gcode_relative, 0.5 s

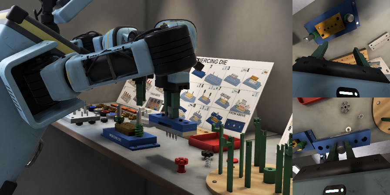R 436 -237 143, 1 0 -100, 8 -100 0, 24. L 477 57 136, 0 1 -100, 53 85 1, 80. Base. Camera -185 -1345 384, 43 89 -15, 90 -44 0

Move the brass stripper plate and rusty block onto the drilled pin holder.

T1 G91 G1 X0.0 Y0.0 Z0.0 A0.0 B0.0 C0.0 S0.3
T2 G91 G1 X-46.9 Y-20.1 Z-15.3 A0.0 B0.3 C-42.6 S80.3
